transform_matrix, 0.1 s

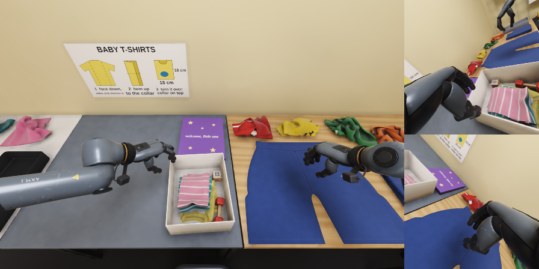R 427 -372 244, 0 -1 -100, 97 26 0, 30, tips 17 24 123, 26 70 125, 6 70 124, -15 70 121. L 455 131 219, 5 -27 -96, -68 70 -23, 40, tips 17 -18 124, 26 -75 125, 6 -75 125, -13 -40 67. Base. Head 0 49. Camera 129 0 748, 66 0 -75, 0 -100 0
right matrix: -0.259 0.966 -0.001 0.427 0.966 0.259 -0.010 -0.372 -0.010 -0.003 -1.000 0.244; gripper: 0.030; thumb: 0.017 0.024 0.123; index: 0.026 0.070 0.125; middle: 0.006 0.070 0.124; ring: -0.015 0.070 0.121
left matrix: -0.734 -0.677 0.052 0.455 -0.664 0.699 -0.266 0.131 0.143 -0.230 -0.963 0.219; gripper: 0.040; thumb: 0.017 -0.018 0.124; index: 0.026 -0.075 0.125; middle: 0.006 -0.075 0.125; ring: -0.013 -0.040 0.067
base: 0.000 0.000 0.000
head: 0.002 0.850

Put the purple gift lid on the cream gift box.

right index: 0.026 0.070 0.124; middle: 0.006 0.071 0.124
left matrix: -0.639 -0.768 0.045 0.476 -0.748 0.607 -0.268 0.147 0.179 -0.205 -0.962 0.217; thumb: 0.017 -0.019 0.124
head: 0.000 0.850
